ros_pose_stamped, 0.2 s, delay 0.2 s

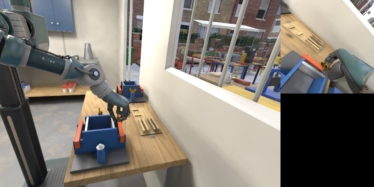R 486 -377 152, 0 -1 -100, 100 9 0, 13, tips 15 31 124, 23 59 125, 6 57 125, -10 42 56, -22 42 51. Base. Camera 437 -885 478, 24 89 -38, 97 -24 6
pose: {position: {x: 0.4855, y: -0.3766, z: 0.1517}, orientation: {x: 0.676, y: 0.737, z: -0.002, w: 0.003}}
gripper: {position: 0.0128}
thumb: {thumb_x: 0.0152, thumb_y: 0.0307, thumb_z: 0.1240}
index: {index_x: 0.0234, index_y: 0.0595, index_z: 0.1254}
middle: {middle_x: 0.0056, middle_y: 0.0574, middle_z: 0.1245}
ring: {ring_x: -0.0103, ring_y: 0.0422, ring_z: 0.0558}
little: {little_x: -0.0219, little_y: 0.0417, little_z: 0.0508}
base: {forward: 0.0000, left: 0.0000, turn_left: 0.000}

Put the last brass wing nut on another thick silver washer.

pose: {position: {x: 0.4176, y: -0.4517, z: 0.1570}, orientation: {x: 0.675, y: 0.737, z: -0.004, w: -0.001}}
gripper: {position: 0.0003}
thumb: {thumb_x: 0.0171, thumb_y: 0.0493, thumb_z: 0.1179}
index: {index_x: 0.0216, index_y: 0.0487, index_z: 0.1214}
middle: {middle_x: 0.0054, middle_y: 0.0496, middle_z: 0.1208}
ring: {ring_x: -0.0105, ring_y: 0.0424, ring_z: 0.0557}
little: {little_x: -0.0213, little_y: 0.0413, little_z: 0.0509}
base: {forward: 0.0001, left: 0.0000, turn_left: 0.000}
